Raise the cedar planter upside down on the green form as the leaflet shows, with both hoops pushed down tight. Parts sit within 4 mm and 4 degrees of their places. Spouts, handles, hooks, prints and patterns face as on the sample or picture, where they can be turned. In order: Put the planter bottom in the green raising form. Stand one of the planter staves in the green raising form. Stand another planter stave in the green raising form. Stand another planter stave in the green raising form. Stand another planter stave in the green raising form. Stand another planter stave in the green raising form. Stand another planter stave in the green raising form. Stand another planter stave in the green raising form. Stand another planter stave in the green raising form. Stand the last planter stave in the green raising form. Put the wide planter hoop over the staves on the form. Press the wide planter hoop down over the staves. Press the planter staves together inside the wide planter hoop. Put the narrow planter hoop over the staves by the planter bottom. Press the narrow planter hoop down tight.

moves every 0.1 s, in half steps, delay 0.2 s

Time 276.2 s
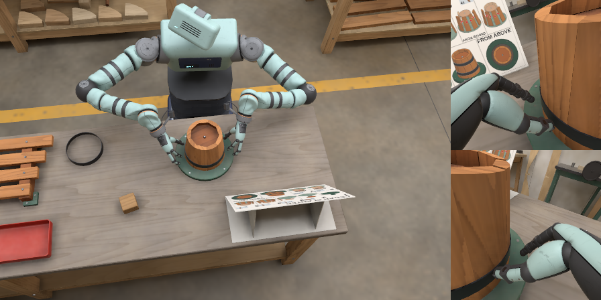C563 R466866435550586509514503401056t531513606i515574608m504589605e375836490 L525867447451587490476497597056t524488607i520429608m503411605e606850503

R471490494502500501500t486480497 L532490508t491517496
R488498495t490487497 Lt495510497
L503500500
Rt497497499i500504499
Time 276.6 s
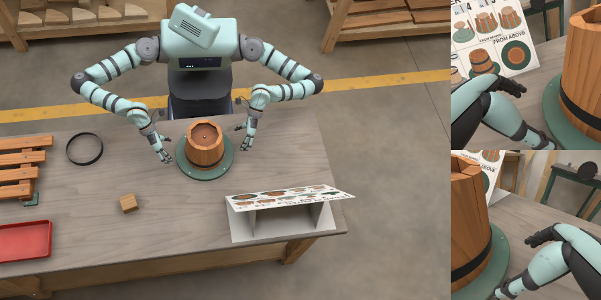C563 R459864434550586509513503401081t516492604i517585606m504589605e372834494 L532863449451586490476498597081t513508604i518412605m503411605e611848510

hold
hold
R500500503i500502499
L499502502
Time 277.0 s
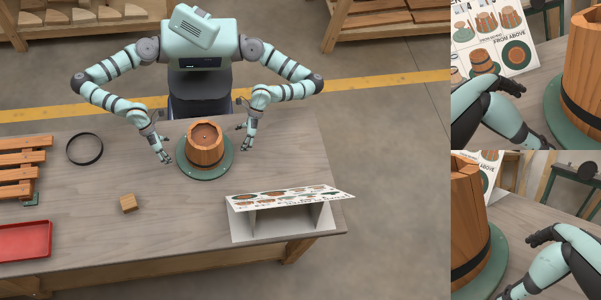C563 R459864434550586509513503401081t513490603i517588605m504589605e372834494 L532863449451586490476498597081t513510603i518412604m503411605e611848510

hold
hold
hold
hold
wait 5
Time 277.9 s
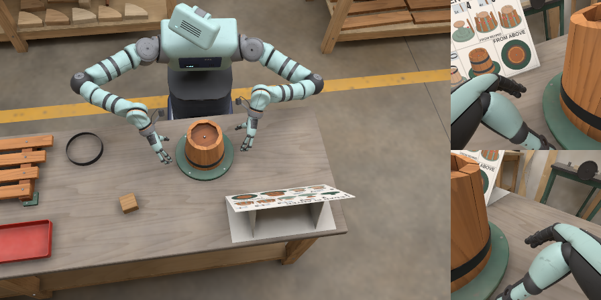C563 R459864434550586510513503401081t513490603i517586605m504589605e372834494 L532864449451586490476497597081t513510603i518412604m503411605e611848510

hold
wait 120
R517498498500492500500 L482498503500494500500
R537498496498486499500 L462498505500486500500
R552500493497480500500 L449500505500480500500
